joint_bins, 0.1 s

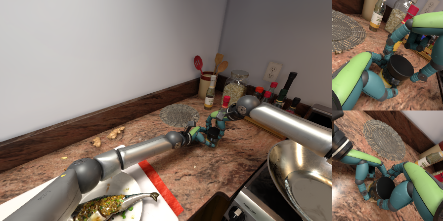R joints 81 37 -83 78 76 -54 11, 680 -149 1000, -1 -1 -100, 85 53 -1, 55, tips 16 10 125, 24 81 125, 6 81 126, -10 43 56, -22 42 51. L joints 61 12 -77 64 60 -15 74, 679 -142 946, -1 -88 -47, -100 1 1, 54, tips 15 -11 125, 24 -80 126, 7 -80 125, -10 -43 55, -22 -42 50. Camera 138 11 1470, 82 10 -56, 12 -99 0

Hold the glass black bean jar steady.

129 125 126 133 105 114 175 108 128 128 128 128 128 128 128 128 128 128 128 128 128 128 128 128 128 128 128 128 128 128 104 128 128 128 128 128 128 128 128 128 128 128 128 128 128 128
